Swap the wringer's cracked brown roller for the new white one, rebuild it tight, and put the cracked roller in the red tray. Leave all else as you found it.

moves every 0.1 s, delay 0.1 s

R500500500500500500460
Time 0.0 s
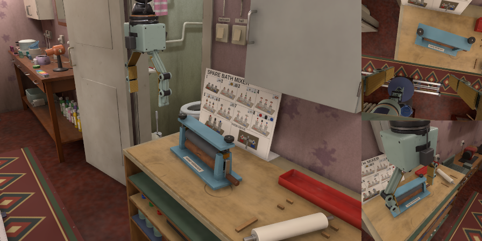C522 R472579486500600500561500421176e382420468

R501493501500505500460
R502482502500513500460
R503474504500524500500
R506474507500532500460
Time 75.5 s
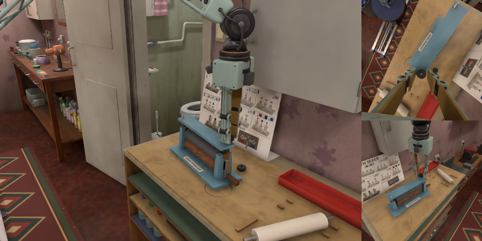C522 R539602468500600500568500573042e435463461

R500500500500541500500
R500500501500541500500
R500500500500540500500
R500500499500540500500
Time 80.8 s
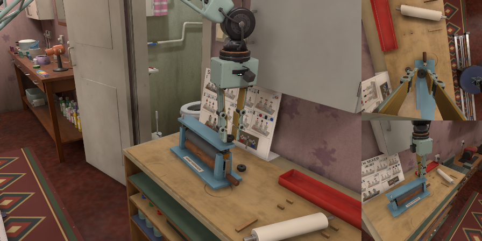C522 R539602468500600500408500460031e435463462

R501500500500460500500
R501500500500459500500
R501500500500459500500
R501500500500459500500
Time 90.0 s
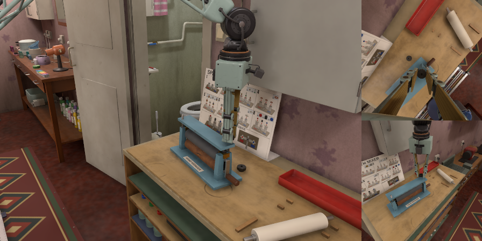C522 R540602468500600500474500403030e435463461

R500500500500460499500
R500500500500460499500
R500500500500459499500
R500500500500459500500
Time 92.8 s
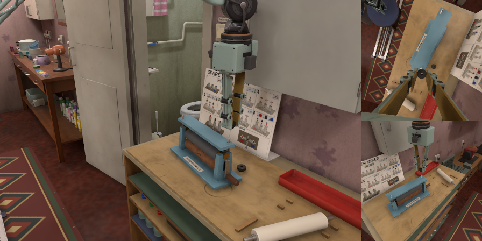C522 R541587468501600500574499567030e431459461

R518504502500531501500
R518514502500532500500
R518522503500535499500
R517525503500537499500
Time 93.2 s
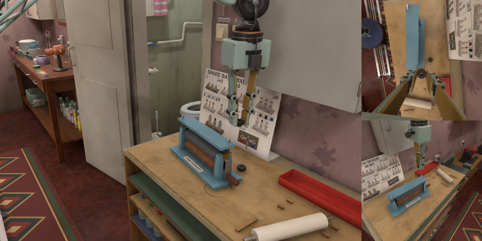C522 R549591469499600500597501524030e438468462

R516526503500538499500
R515526502500538498500
R514527502500538498500
R513526502500537499500
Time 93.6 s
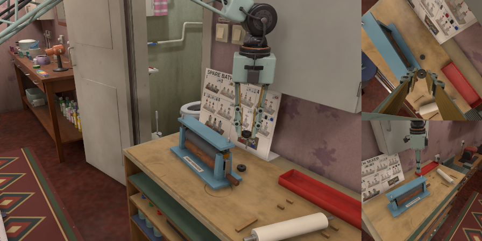C522 R555602471500600500595500468030e445477463

R512527502500538499500
R510527501500538499500
R509527501500538499500
R509528501500538499500
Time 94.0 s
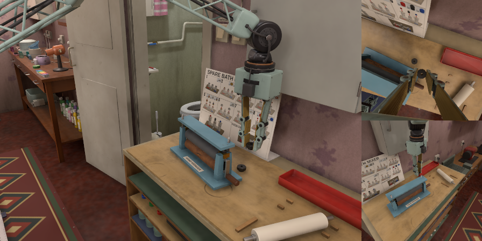C522 R560614471499600500562500422030e450487463

R508529501500538499500
R506529501500538499500
R505529501500537499500
R504529501500536499500
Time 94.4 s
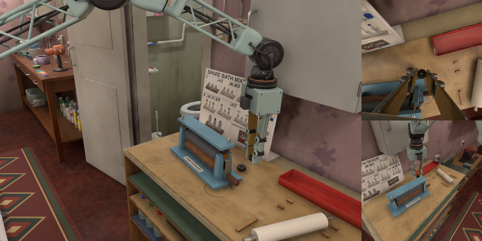C522 R562625472500600500517500401030e453493464

R503530500500531499500
R502530500500524499500
R501523500500513499500
R500512500500505500500
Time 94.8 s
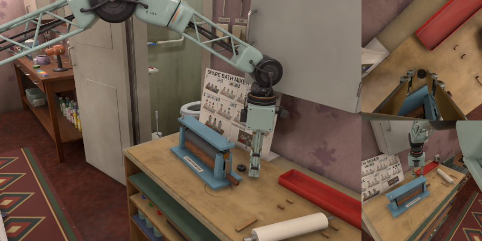C522 R564638472500600500475500403030e457502464

R499504500
R500502500
hold
hold
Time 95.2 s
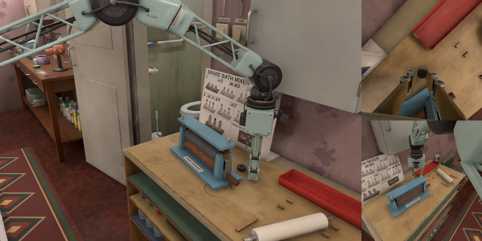C522 R563640472500600500474500403030e458503464

R500500500500500500540
R500500500500500500540
R500500500500500500540
R500500500500500500537
hold
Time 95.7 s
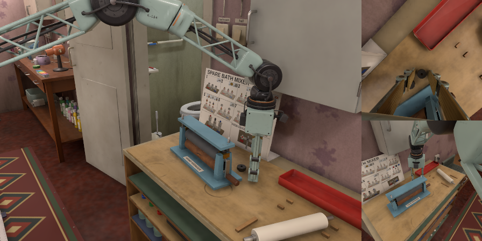C522 R563640472500600500474500404055e458503464

hold
R500498500
R500488500
R500476500
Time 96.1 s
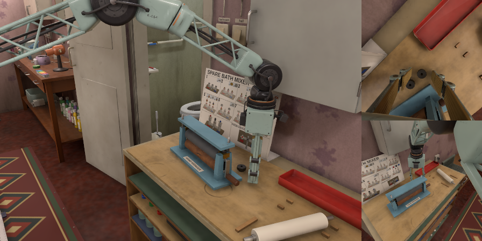C522 R563638472500600500474500404072e457502464

R499461499500502500500
R497452498500505500500
R492446495500510500500
R487447493500515500500
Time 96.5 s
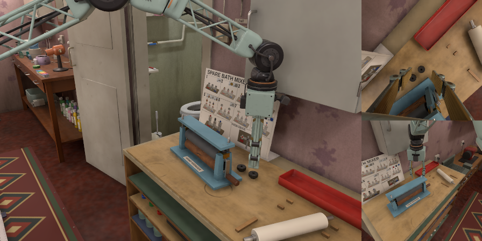C522 R562622471501600500469500405072e454494464

R481450491500516501500
R475453490500516502500
R470460493500516502500
R467467498500515501500
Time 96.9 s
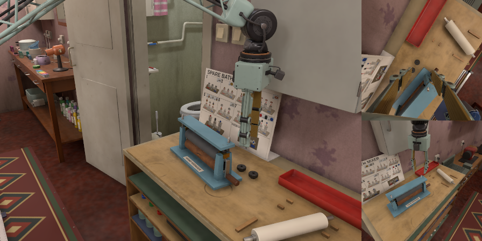C522 R554601467501600500447501415072e444476461

R467476506500513501500
R467483514500512502500
R469491526500513503500
R469497535500514502500
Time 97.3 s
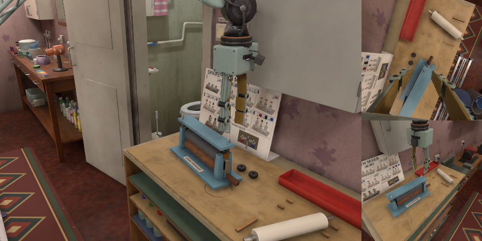C522 R538591473502600500429501429072e430457463

R469503541500515502500
R469508543500515502500
R472512536500513502500
R475514527501510501500
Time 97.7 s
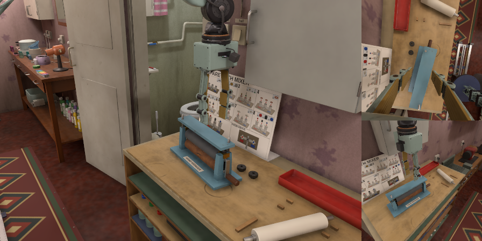C522 R525594489501600499416500446072e423451473

R484516515501506501500
R491517507501503501500
R497511502
R499503500501500501500
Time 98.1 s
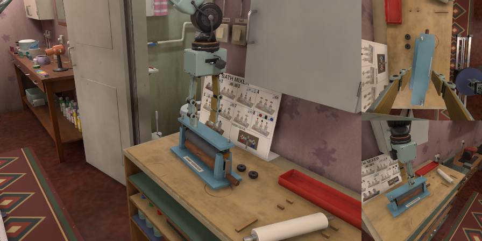C522 R520600494501600499413500451072e422451475

hold
hold
R500505499
R500510499
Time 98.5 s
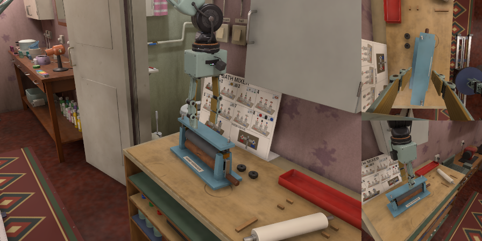C522 R520600493500600500413500451072e423451475

R501513499
R500512500
R500509500
R500507500
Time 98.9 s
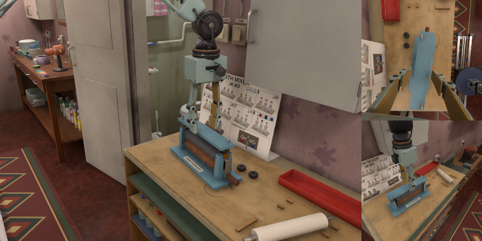C522 R521606493500600500413500451072e425454475

R500503500
hold
hold
R500500500500500500460
R500500500500500500460
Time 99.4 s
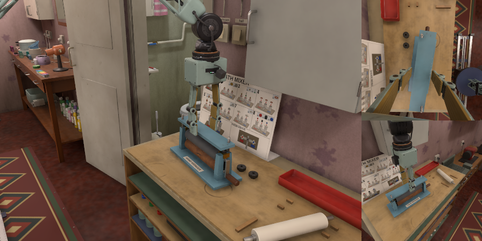C522 R521606493500600500413500451072e425454475

R500500500500500500460
R500500500500500500460
R500500500500500500490
R500500500500500500490
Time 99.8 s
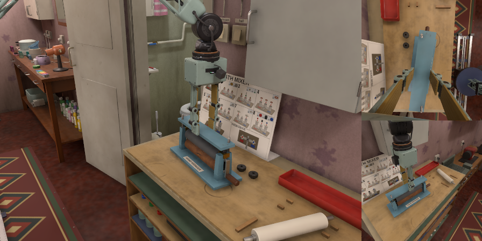C522 R521606493500600500413500451055e425454475

R500499500500500500490
R500492500
R500481500
R499469500
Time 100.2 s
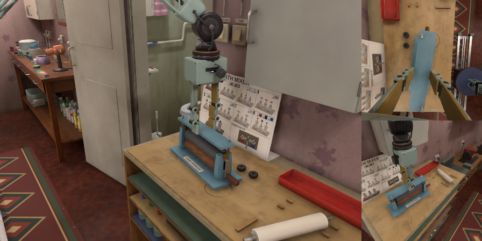C522 R521603493500600500413500451055e424453475

R498463499
R494470496
R489482492500499500500
R482499488500498500500
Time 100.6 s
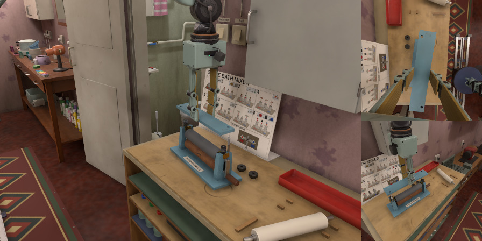C522 R518592491501600500413501451055e418446473

R476509484500497501500
R470520481500497501500
R466528478500497501500
R467535479500496501500
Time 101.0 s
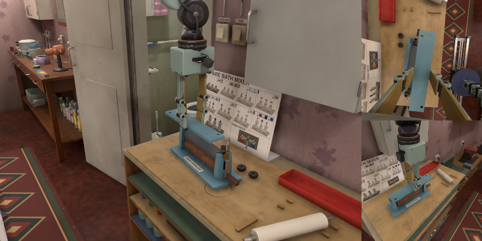C522 R506600484501600501415501447055e414442469

R470538481499496501500
R476542484499496502500
R481546487499496502500
R487549491500496501500
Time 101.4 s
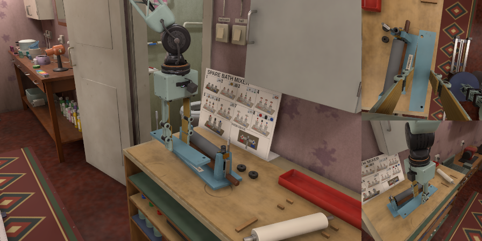C522 R495619476501600500419501442055e418445467

R490549495500496501500
R495541497
R498532499499499500500
R499520500
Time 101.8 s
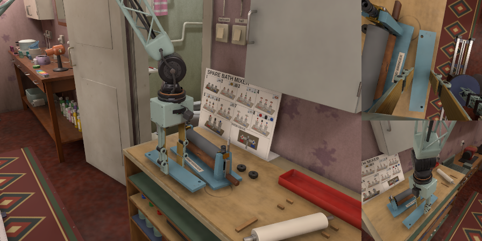C522 R493637475499600500421500438055e427455467

R500511501
R500503500
hold
hold
